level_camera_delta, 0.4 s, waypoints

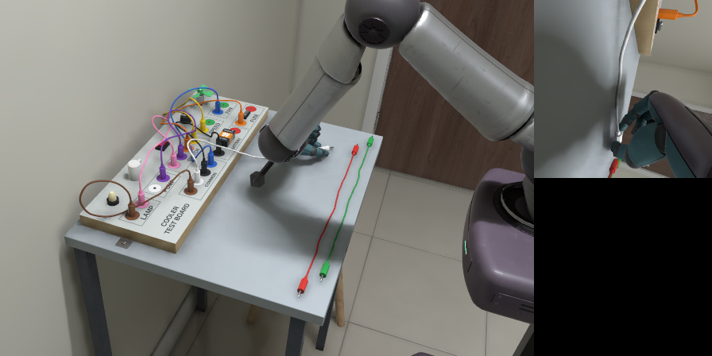R 165 704 1027, 76 56 34, -39 -2 92, 8, tips 14 30 124, 15 63 125, 7 43 74, -10 41 66, -22 39 60. Base. Camera 1534, 4 61 79, 100 -7 0

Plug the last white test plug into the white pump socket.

R500500500500500500495t502505500i500496500m500500500 B500500500
